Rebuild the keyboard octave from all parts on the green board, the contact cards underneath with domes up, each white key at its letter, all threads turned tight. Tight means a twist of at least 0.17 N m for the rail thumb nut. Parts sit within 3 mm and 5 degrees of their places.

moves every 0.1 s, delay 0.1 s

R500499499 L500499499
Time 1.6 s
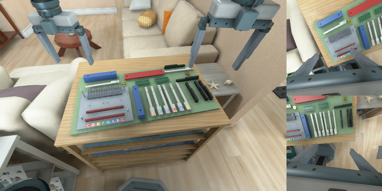C550 R553568334500600500600500491128e628513297 L428582358500600500600500491128e360527309

B502500505
B507502519
B514504538
B521505554
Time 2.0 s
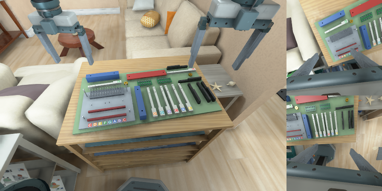C550 R553568334500600500600500491128e629513296 L428581359500600500600500491128e361527311

B525506563
R499500500 B525507565
B523506560
B518505549
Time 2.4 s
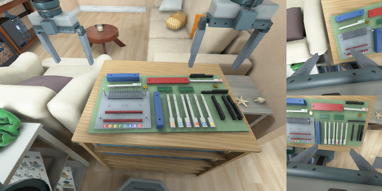C550 R553568334500600499600500491128e630513292 L428582358500600499600500491128e362527310

B511503532
hold
L503498497
hold
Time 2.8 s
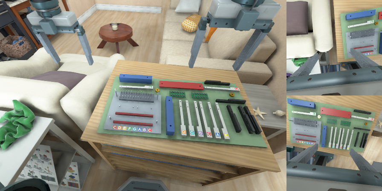C550 R553568333500600500600500491128e629513297 L428582358501600500600499491128e360527308

hold
hold
hold
hold
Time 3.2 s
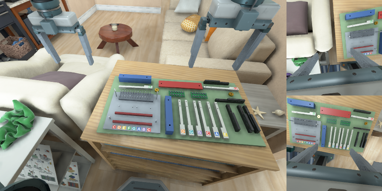C550 R553568334500600500600500491128e628513297 L428582358500600500600500491128e360527309

hold
R500502503500506500460 L498497494
R498506509500513500460 L494496489
R495517522500528500460 L487497479
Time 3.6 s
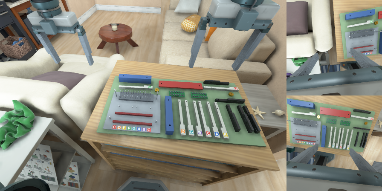C550 R553568334500600500599500488110e628513297 L428582358500600500600500491128e360527309

R492528533500542500460e486506517 L480498469
R490540543500556500462e481508522 L472500458
R489547550500565500500e476510526 L467502450
R489551554500570500500e473513529 L464508445
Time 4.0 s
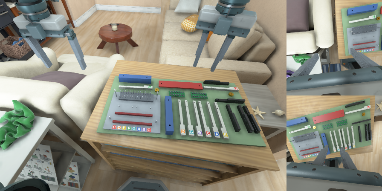C550 R550577344500600499585499448048e625514301 L422581349500600500600500491128e354529302

R489553556501572499500 L464516443
R489554553501568499500 L467524446
R490555547501561499500 L470528451
R493555536501547500500 L477526462
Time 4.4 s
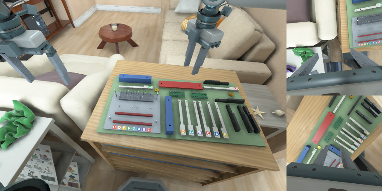C550 R547593361500600498528498404048e617518310 L411586333500600501600500491128e343535287

R496555525501533500500 L484519472
R498554514502519501500e492526513 L492511483
R500554507
R501554502
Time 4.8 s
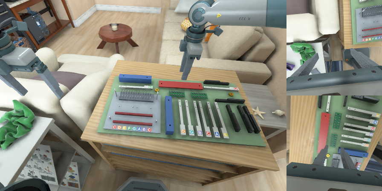C550 R545610369500600498493498400048e611526317 L406593325500600500600500491128e338542276

R501553499501501500500 L500500498
R501551499
R500547498
R500537499
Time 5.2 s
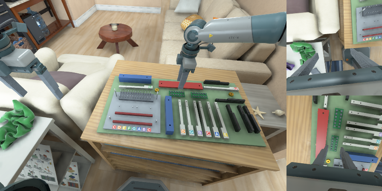C550 R545626369500600499491499400048e611534319 L405593324500600500600500491128e338542276

R501527499
R501516499
hold
hold
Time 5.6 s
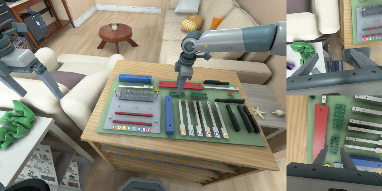C550 R545634369500600499491499400048e610540320 L405593324500600500600500491128e337542276

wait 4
R501499498 L501498498
R501498498
L502497498
L502498498
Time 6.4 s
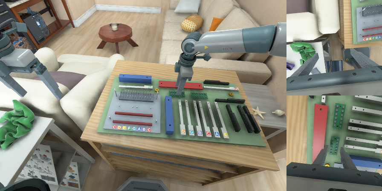C550 R545635369500600499491499400048e610541320 L405593324500600500600500491128e338542276

hold
hold
hold
R501510499e496505503
R501520499501501499500e495509504
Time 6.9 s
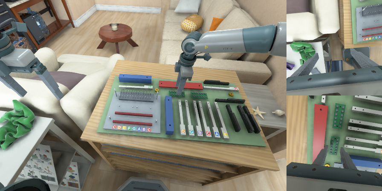C550 R545635369500600499491499400048e610541320 L406593324500600500600500491128e338542276

R501525499e494513505
R501522499e495511504
R501515499
R501510499
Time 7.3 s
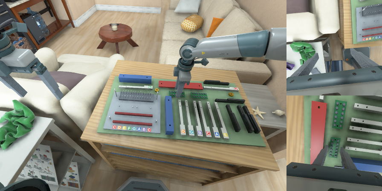C550 R546642369501600500490500400048e609543321 L406593324500600500600500491128e338542276

hold
hold
hold
hold
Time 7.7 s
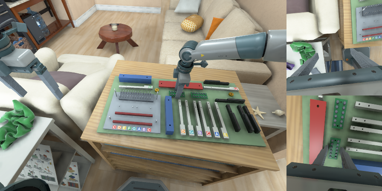C550 R546643369501600500490500400048e609544322 L406593324500600500600500491128e338542276

R501499499500500500460
R501499499500500500460
R501499499500500500490
R500499499500500501490
R500498499500500501490
R501492499
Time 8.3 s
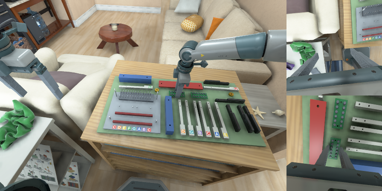C550 R546644369501600500490500400039e609545322 L406593324500600500600500491128e338542276

R500484499
R495469497
R487457494
R473453490
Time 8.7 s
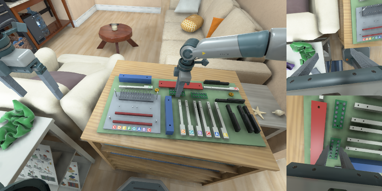C550 R545640369500600500490500400039e609543321 L406593324500600500600500491128e338542276

R460456486
R448469482
R441482480e458486517
R436491479
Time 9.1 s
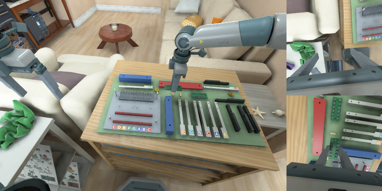C550 R535627366500600500490500400039e604535323 L406593324500600500600500491128e338542276

R435496478
R434498477
R434499477
R434501477
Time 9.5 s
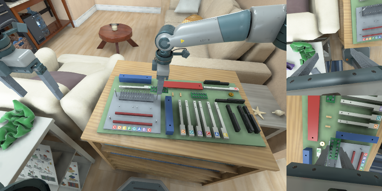C550 R516625360500600500490500400039e590533328 L406593324500600500600500491128e338542276

R433504477500499501500
R433511477e441507511
R435519478
R441527479
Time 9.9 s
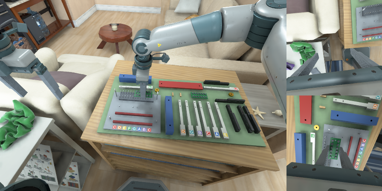C550 R495626353500600500491500400039e574534332 L406593324500600500600500491128e338542276

R449531482
R462528486
R475521491
R487513494
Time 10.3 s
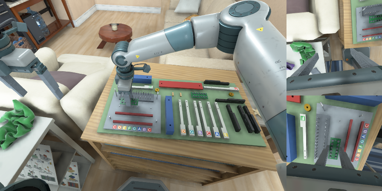C550 R479635348500600500491500400039e558539334 L406593324500600500600500491128e338542276

R495507497
R499503498
R500502499
hold
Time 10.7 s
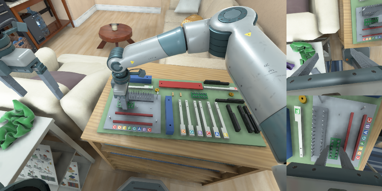C550 R475638347500600500491500400039e554542335 L406592324500600500600500491128e338542276

R501500499
hold
hold
R502501499
R502503499
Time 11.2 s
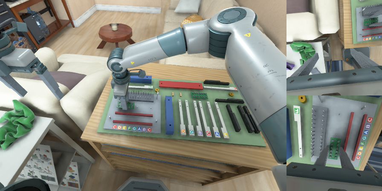C550 R475639347500600500491500400039e554542335 L406593324500600500600500491128e338542276

R502506499
R501507499
R501508499
R501509499
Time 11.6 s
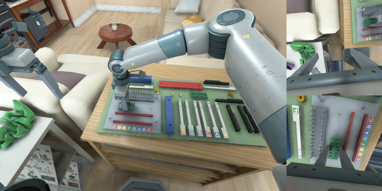C550 R475641347500600500491500400039e554543335 L406593324500600500600500491128e338542276

R501507499
R501505499
hold
R501501499
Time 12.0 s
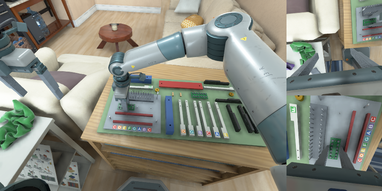C550 R475643347500600500491500400039e554545335 L406593324500600500600500491128e338542276

hold
hold
R501500499500500500510
R501499499500500500508
hold
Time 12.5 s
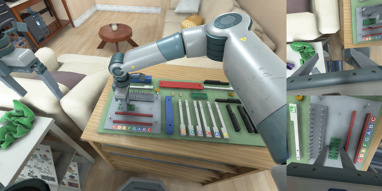C550 R475643347500600500491500400048e554545335 L406593324500600500600500491128e338542276

hold
R500495499
R500487499
R503474500
R509459501
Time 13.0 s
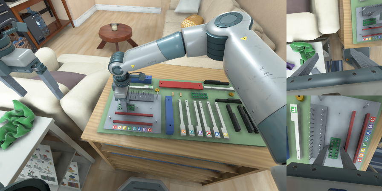C550 R475642347500600500491500400047e554544335 L406593324500600500600500491128e338542276

R521452503
R535454505
R550464508e545476494
R561478511e555483492
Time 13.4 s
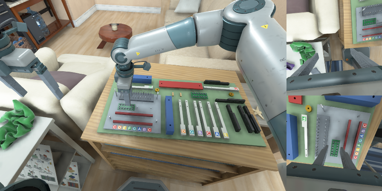C550 R482629348500600500491500400047e560536334 L406593324500600500600500491128e338542276

R569489512
R572495513
R574498512
R574499513
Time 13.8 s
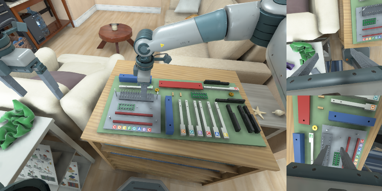C550 R501625352499600500491500400047e578532331 L406592324500600500600500491128e338542276

R574499513
R574499513e556501479
R574499513e554501477
R574499513e553503475
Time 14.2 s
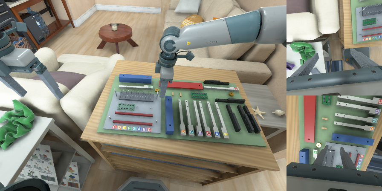C550 R523625356499600500491500400047e597532326 L406592324500600500600500491128e338542276

R574500512e550504474
R574501513e546505474
R575506513499501500500
R575513513
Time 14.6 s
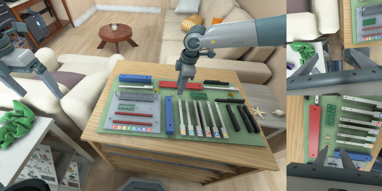C550 R546625361499600500491500400047e613533318 L406593324500600500600500491128e338542276

R572523513
R568532512
R558533510
R545528507
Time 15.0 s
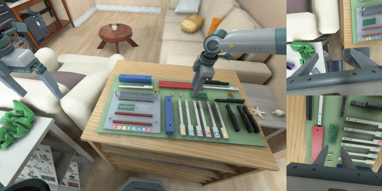C550 R567632365499600499490499400047e625538310 L406593324500600500600500491128e337542276

R530519504
hold
hold
hold
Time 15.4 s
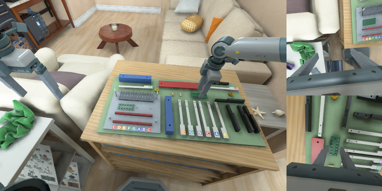C550 R576638366499600499490499400047e630543306 L405593324500600500600500491128e337542276

R501500499 L500499499
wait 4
R499499499
hold
hold
hold
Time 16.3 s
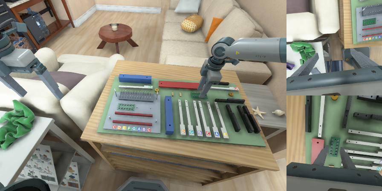C550 R576639366499600499490499400047e630544306 L405593324500600500600500491128e337542276

hold
R501503499501499499500e496497503
R501506499e496501504
R501510499e496502504
R501512498e497507504
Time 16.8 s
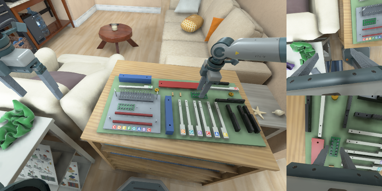C550 R576639367500600499491499400047e629543307 L405592324500600500600500491128e337542276

R501511498
R501509499
hold
hold
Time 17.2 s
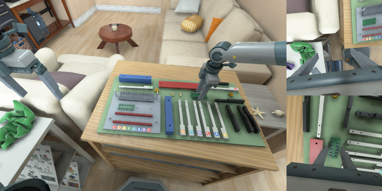C550 R576643366500600499491500400047e629545307 L405593324500600500600500491128e337542276

hold
hold
R500500499500500499460
R500499499500500499460
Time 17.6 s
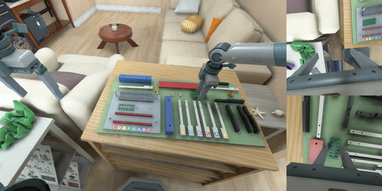C550 R576644366500600500491500400047e629545307 L405593324500600500600500491128e337542276

R500499499500500500460
R501499499500500500490
R501498499500500500490
R501491499500500500490
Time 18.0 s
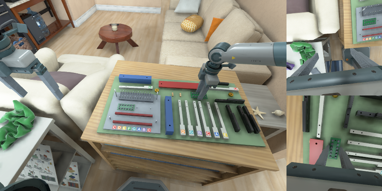C550 R576644366501600500491500400039e629545308 L405593324500600500600500491128e337542276

R499481498
R491465496
R482453494
R466451489
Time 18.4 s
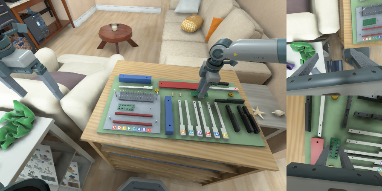C550 R575638366501600500491500400039e629543307 L405593324500600500600500491128e337542276

R451458485e479475513
R438473481e470479520
R432485480500500500500
R429494478
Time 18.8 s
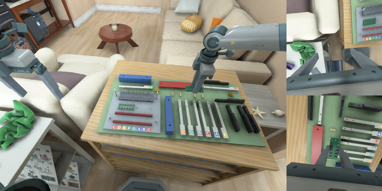C550 R561626362501600500491500400039e625535310 L405593324500600500600500491128e337542276

R428497478
R427499478
R427499478e450496528
R426500477e447497527
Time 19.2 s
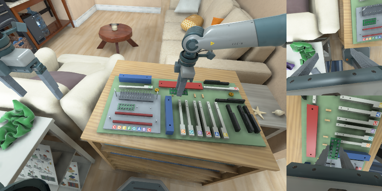C550 R539625356501600500491500400039e612532318 L405592324500600500600500491128e338542276

R427501477e443498526
R427507478e440503525
R429514478e440508523
R436524481e442516521
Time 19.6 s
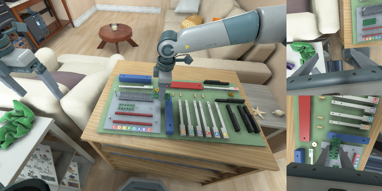C550 R517626350501600500491500400039e595531326 L406593324500600500600500491128e338542276

R446531483e451521517
R462530487e465520512
R477524492
R489515495
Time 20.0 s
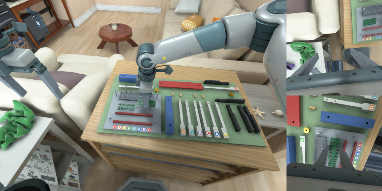C550 R501635345501600500491500400039e579536332 L406593324500600500600500491128e338542276

R496509497
R499505498500500501500
R500503499
R500503499
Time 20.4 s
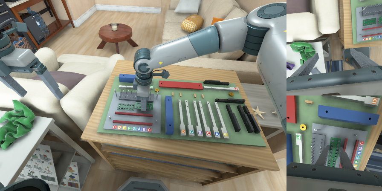C550 R498638345501600500491500400039e576539333 L406593324500600500600500491128e338542276

hold
R501502499
R501501499
hold
